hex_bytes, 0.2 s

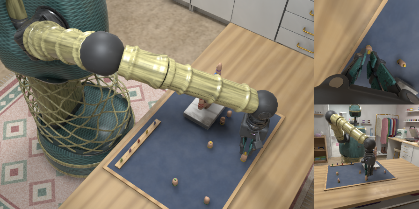R 311 1104 685, 0 100 1, -95 0 31, 13. Camera 1168, 0 79 62, 100 -1 0

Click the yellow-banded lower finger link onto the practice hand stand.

8027FF7F8800800800FEE
